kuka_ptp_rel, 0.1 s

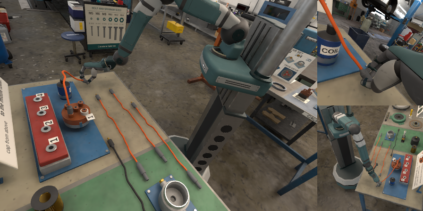R joints -4 69 90 -34 22, 719 75 869, 31 25 -92, 94 -23 25, 13, tips 16 33 124, 20 61 125, 4 61 125. Torso joints 780. Base. Camera 356 800 1403, -6 -77 -63, -97 -10 21

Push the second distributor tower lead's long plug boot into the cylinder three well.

PTP_REL {A1 -0.83, A2 -2.41, A3 2.07, A4 -0.93, A5 1.96}
GRIP(0.2)
